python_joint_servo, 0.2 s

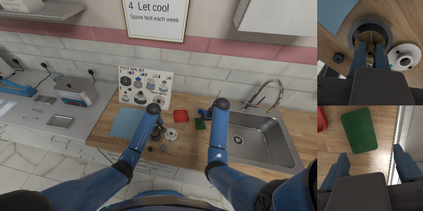R joints 16 15 96 2 -103 -13, 539 -338 108, 16 -1 -99, -4 -100 0, 78. L joints -26 19 86 0 -105 51, 505 8 80, 1 0 -100, 41 -91 0, 17. Torso joints 830. Base. Camera 105 -3 840, 62 -2 -78, -4 -100 0
right.servo_j([0.278, 0.270, 1.681, 0.039, -1.799, -0.227])
right.gripper.move(0.078)
left.servo_j([-0.456, 0.340, 1.500, -0.006, -1.832, 0.882])
left.gripper.move(0.017)
torso.move(0.830)
base.move(0.000, 0.000, 0.000)

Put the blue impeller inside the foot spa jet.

right.servo_j([0.271, 0.341, 1.543, 0.040, -1.633, -0.172])
right.gripper.move(0.038)
left.servo_j([-0.455, 0.360, 1.562, -0.003, -1.921, 0.872])
left.gripper.move(0.000)
